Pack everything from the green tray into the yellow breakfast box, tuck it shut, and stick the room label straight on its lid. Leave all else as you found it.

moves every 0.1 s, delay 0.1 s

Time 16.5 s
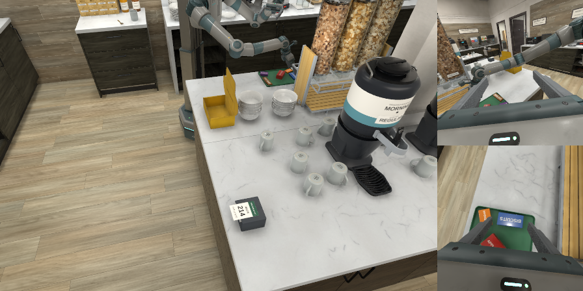C544 R645760725545588512526500403101e530705702 L595682789456517412410497544128e587728899

hold
hold
R504510501
R510521503499501500500
R513529504
R513527504
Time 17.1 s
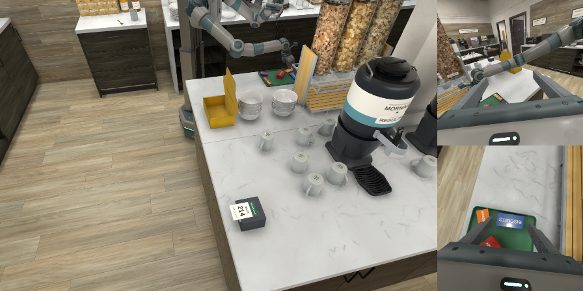C544 R648766726545588512525500403101e533706707 L595682789456517412410497544128e587728899

R510521503
R506514502
R503507501
R500502500500500500486
hold
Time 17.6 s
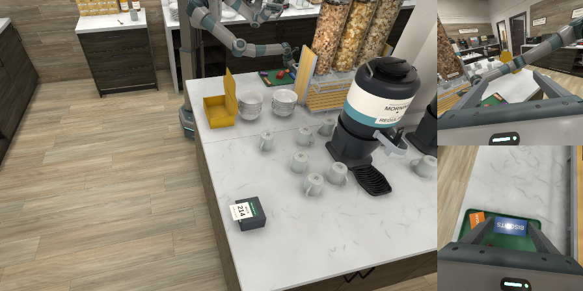C544 R651773727545589512525500403101e536707712 L595682789456517412410497544128e587728899

hold
hold
R498496500
R497482499
R492467498
R474461495
